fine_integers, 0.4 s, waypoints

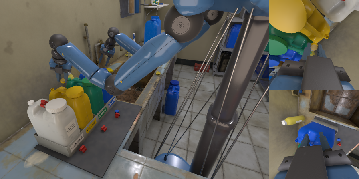R 657 -33 639, 39 16 -90, -72 -56 -41, 37. L 648 291 654, 34 -3 -94, 72 66 24, 26. Base. Camera -90 670 1039, 48 -70 -53, -83 -56 -1
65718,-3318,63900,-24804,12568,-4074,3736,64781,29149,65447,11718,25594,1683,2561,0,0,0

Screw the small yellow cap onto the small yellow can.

65707,-3313,63899,-24807,12569,-4070,3736,66459,33544,64670,2684,29038,864,0,-5,1,-1
